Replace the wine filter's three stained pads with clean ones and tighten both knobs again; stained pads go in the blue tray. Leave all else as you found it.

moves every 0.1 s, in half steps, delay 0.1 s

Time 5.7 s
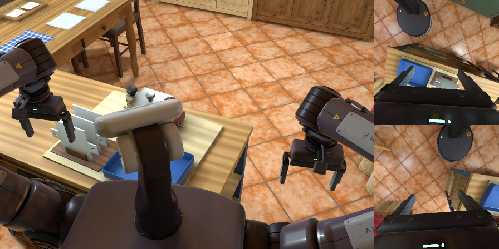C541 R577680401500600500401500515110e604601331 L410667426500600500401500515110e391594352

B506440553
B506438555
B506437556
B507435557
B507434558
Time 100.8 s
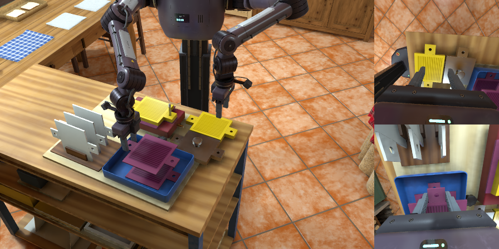C541 R444742491500600500544500590043e439652565 L531725524499600500455500411058e591632562

R498560504
R498544507
R498524507
R499512508500500500515
hold
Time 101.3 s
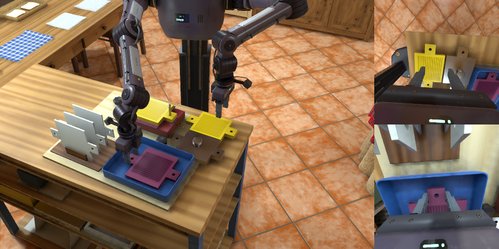C541 R444755490500600500544500590043e444662565 L531725524500600500455500411058e591632562

hold
hold
hold
hold
hold
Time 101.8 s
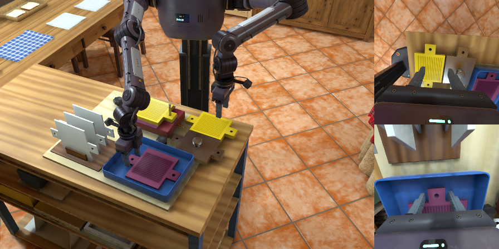C541 R444755490500600500544500590058e444662565 L531725524500600500455500411058e591632562

hold
hold
hold
R496498511
R496498514
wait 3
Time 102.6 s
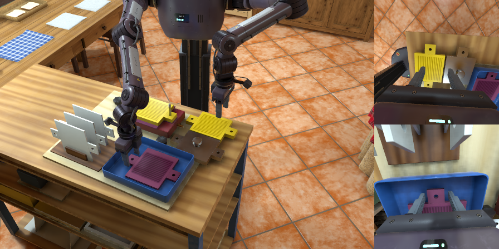C541 R444755491500600500544500590058e442661565 L531725524500600500455500411058e591632562

R499480508 L491498505
R499462508 L479498509
R497436512 L458498515
R498418522e458434503 L439496520
R497418544500502500500e437424514 L423496526
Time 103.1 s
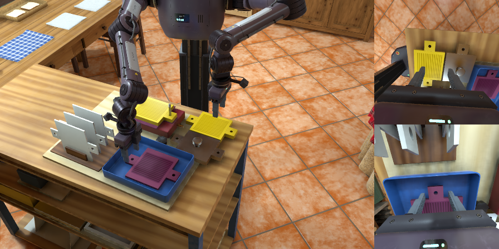C541 R444745492500600500544500590058e435650565 L525725526499600500455500411058e585632560

R499430565e425432524 L410494529e423486480
R501442584 L406496529e413482485
R502452598 L407496531e416492488
R501460604 L407494531500502500500e417500489
R501470607 L409494530
